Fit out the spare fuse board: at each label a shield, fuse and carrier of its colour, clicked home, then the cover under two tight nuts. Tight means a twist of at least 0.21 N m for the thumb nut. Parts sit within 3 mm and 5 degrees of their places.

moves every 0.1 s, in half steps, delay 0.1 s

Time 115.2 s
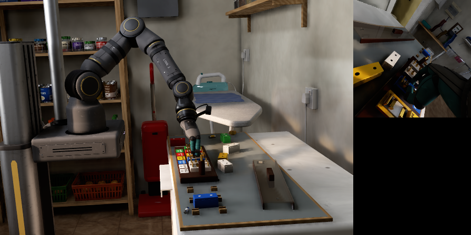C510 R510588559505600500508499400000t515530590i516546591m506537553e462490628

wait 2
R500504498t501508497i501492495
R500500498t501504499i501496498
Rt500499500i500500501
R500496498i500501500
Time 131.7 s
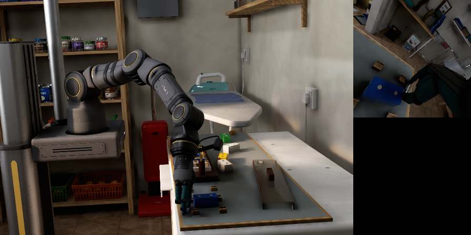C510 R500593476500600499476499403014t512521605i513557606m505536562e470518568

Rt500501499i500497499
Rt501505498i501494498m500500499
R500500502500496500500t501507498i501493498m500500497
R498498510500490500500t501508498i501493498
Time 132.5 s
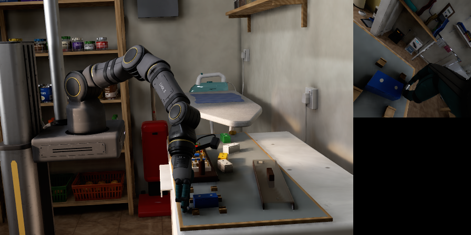C510 R500592478500600499485499401005t513527604i513552605m506536558e470513569

R499500548500470500500i500500501m500501499
R500500500500502500500t499497501i499502501m500500506
Rt500498501i500501500
Rt500503500i500496499m500500503
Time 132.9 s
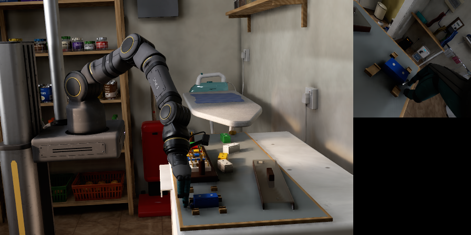C510 R500593485500600499502499400003t513528603i513551605m506537557e469506572

R501500492m500500498
hold
hold
R500498500t500499500i500502500
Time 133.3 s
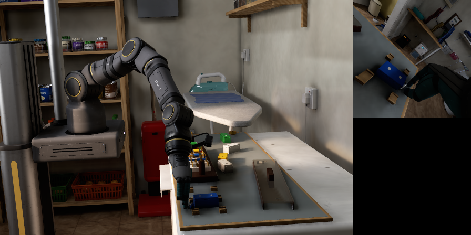C510 R500593481500600499497499400000t513531603i514547604m506536559e469509571

R500496500t500491501i499509501m499500501
Rt500485501i499516501m499500502
R500494500t500485501i499516501
R502484500500498500500m500500502
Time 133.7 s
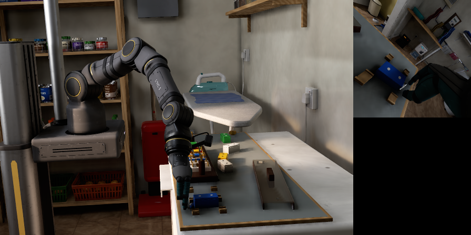C510 R500592481500600499497499400012t513522604i513557605m505536560e469509571

R502466500500496500500
R520448503500490500500
R545432509500482500500m500501501
R565440512502478500500
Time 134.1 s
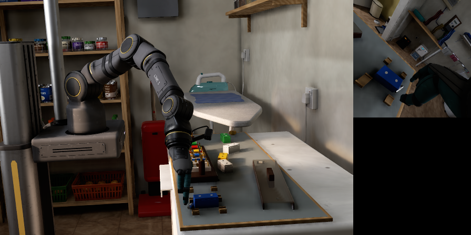C510 R501587482500600499500499400023t513515605i513565605m505536562e468506572

R571458513502478500500
R555480509
R534492505500492500500
R514498502
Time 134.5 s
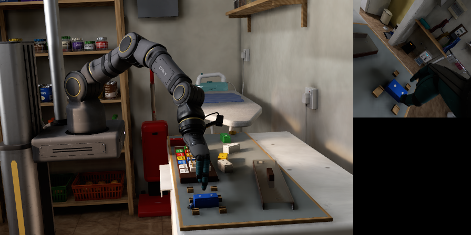C510 R511580483500600500510500401024t513514605i513565605m505537562e468505572

hold
hold
R500508500
R500520500500498498500
R502536502
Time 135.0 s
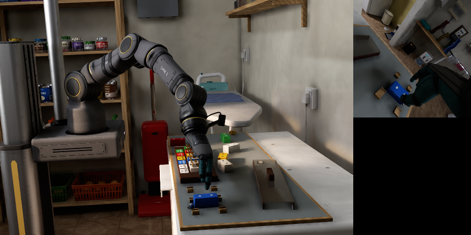C510 R512580483500600500511500401024t513514605i513565605m505537562e468505571

R502546502
R502546502
R500538500
R500524500
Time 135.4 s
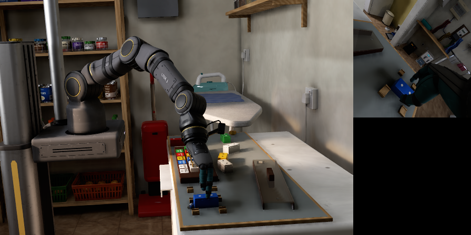C510 R512587484500600500512500401024t513514605i513565605m505537562e469508571

hold
hold
hold
hold
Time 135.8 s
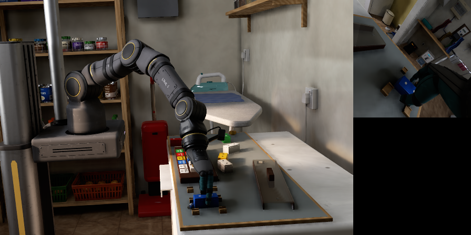C510 R512590484501600500512500401024t513514605i513565605m505537562e469510570

Rt500506500i500495500
Rt500512500i500489500
Rt500512500i500488500
Rt500503499i500497499
Rt501512497i502489497m500500498
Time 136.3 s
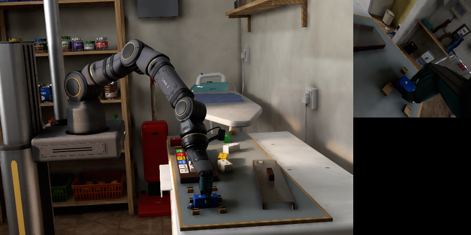C510 R512590484501600500512500401013t513522605i512558606m505537562e469510570

Rt502522492i504478492m500500497
Rt503528489i504473489
Ri504474489m500500497
R500498500t504528488i503473488m500500497
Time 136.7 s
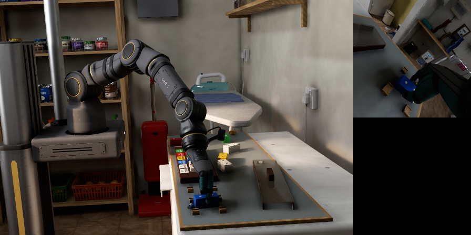C510 R512590484501600500512500401010t512524604i516556605m505537560e469510570

R500494500
R500486500m500500497
R500472502
R501462520500502500500
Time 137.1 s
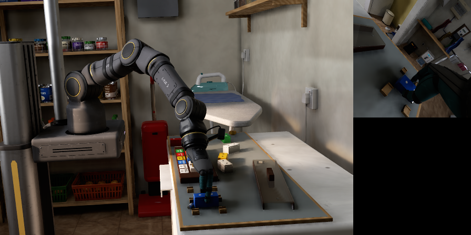C510 R512589484501600500512500401010t513524604i512556605m505537556e469509570

R501458549500504500500m500500498
R498474577500506500500
R498502589500508500500
R498528579t502527489m500501498
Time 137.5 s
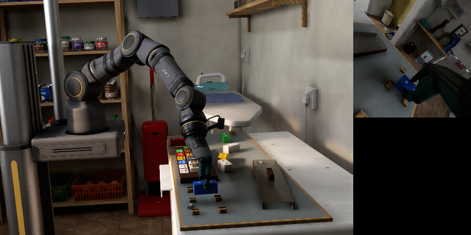C510 R512584491501600500510500400010t514524604i512556605m505537554e469503576

R500540553500506500500
R498536526
R500524510
hold
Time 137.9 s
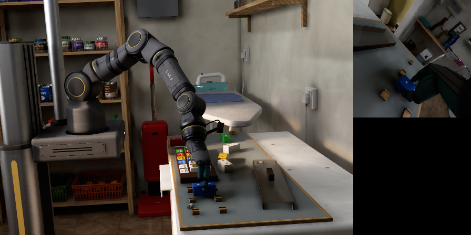C510 R512589500501600500507500400011t513524604i512556605m505538553e472502584

hold
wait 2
R500498500t501515496i503486496
Rt500499500i500499500
R500496500i500501500
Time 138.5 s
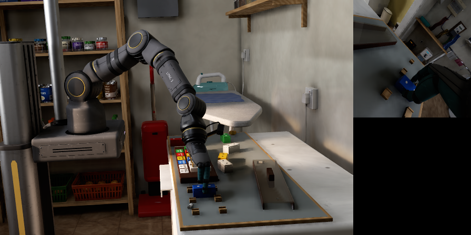C510 R512590500501600500507500400011t513524604i512556605m505538552e473503584

R500494500t500499500i499502500
R500482500500498500500t500499500i500502500
R498470500500494500500t500498500i500502500
R495464493502476500500t500491500i500508500m500499504
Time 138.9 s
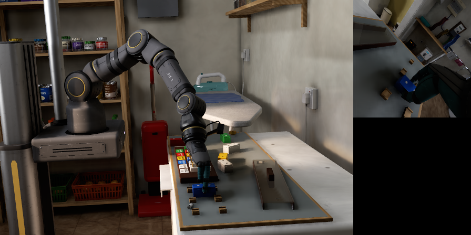C510 R512589500501600500507500400015t513521605i512559605m505538552e472502584

R490464484502456500500t500493500i500507500m500498506
R484472471502434500500i501504500m500499507
R480480460500422500500m500500506
R479486454498416500500i500499500
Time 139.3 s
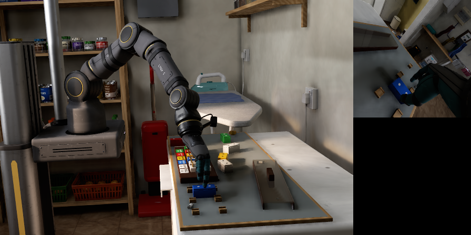C510 R511584498500600501526501403024t513514605i512566605m505536558e466496578

R479488450498414500500m500500503
R479490450498414498500
R478492448498414498500
R478496448499418496500
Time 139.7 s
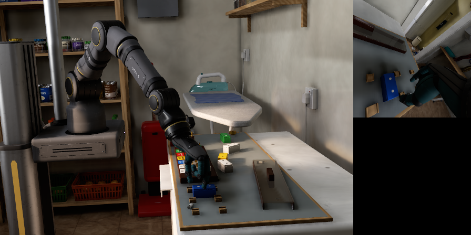C510 R507583491498600501566502425024t513514605i513565605m505537562e447494560

R479500452501424496500
R481506463501438496500
R486510476501452496500
R492510487
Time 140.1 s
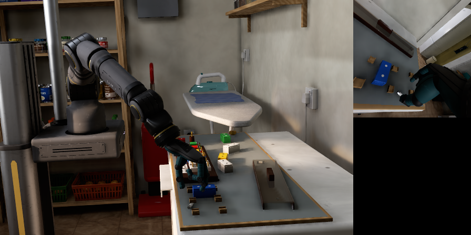C510 R504583484499600500592501460024t513514605i512565605m505536562e432505546

R497506495500486498500
hold
hold
hold
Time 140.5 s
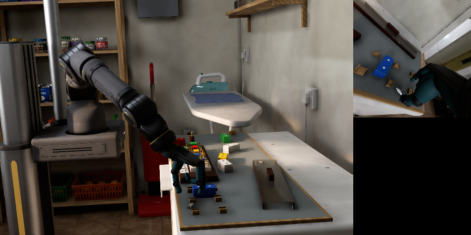C510 R503584482500600500596500471024t513514605i512565605m505536562e430511543

hold
Rt500498501i500503501
Rt500490501i500511501
Rt499482500i500519500
Rt500479498i501520498
Rt500484497i501514497
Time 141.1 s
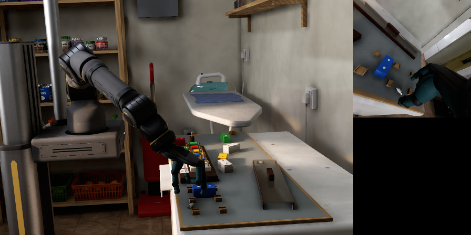C510 R503585482501600500596500471037t513506606i512575606m505536562e430511543

Rt500491498
Ri500503499
hold
hold
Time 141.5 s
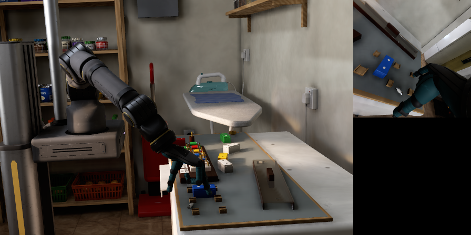C510 R503585482501600500596500471059t513490603i513586605m505536562e430511543

hold
Rt501508501i500496501
R502502500t501511498i500491499
Rt500514492i500489496
Rt500513487i500488489
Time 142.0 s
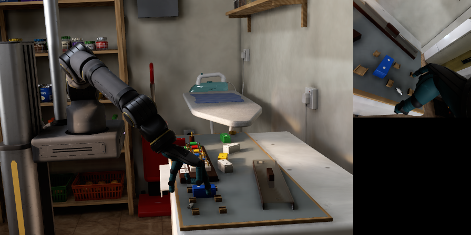C510 R503585482501600500596499471048t513498604i513582605m505536562e430511543

R502502502t500511488i500488487
R502504502t500511493i500490491
R502512502500506500500t500510497i500490496
R502520500500514502500t501511499i501490499
